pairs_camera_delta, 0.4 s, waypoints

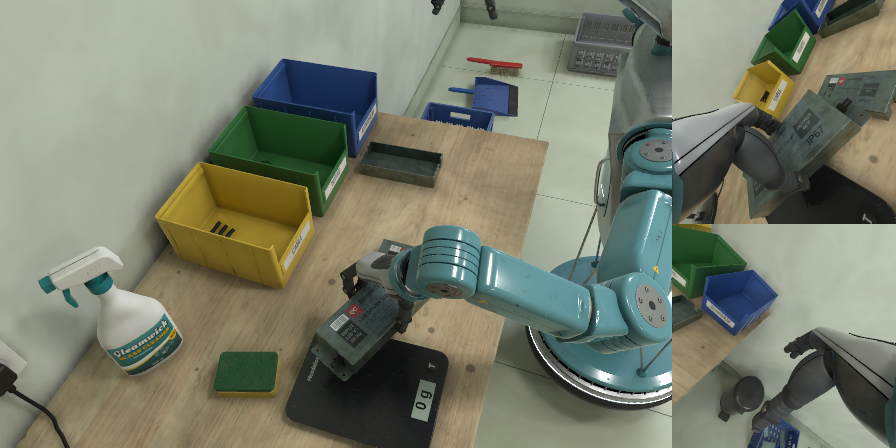R 265 -439 1102, 10 65 76, -92 -23 32, 96, tips 15 -12 123, 21 106 124, 4 106 125. L 65 126 803, -1 73 68, 69 50 -53, 72, tips 15 -4 125, 21 -92 127, 4 -90 125. Camera 1697, -10 -65 -76

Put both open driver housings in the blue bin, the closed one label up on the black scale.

R: position x=+1 y=-1 z=+0 rotation rx=-0.1 ry=+0.1 rz=+0.0 | L: position x=-27 y=+55 z=-30 rotation rx=-2.1 ry=-9.9 rz=-11.2 grip=-15 thumb thumb_x=+0 thumb_y=-45 thumb_z=-9 index index_x=+0 index_y=+18 index_z=+1 middle middle_x=+0 middle_y=+18 middle_z=-3
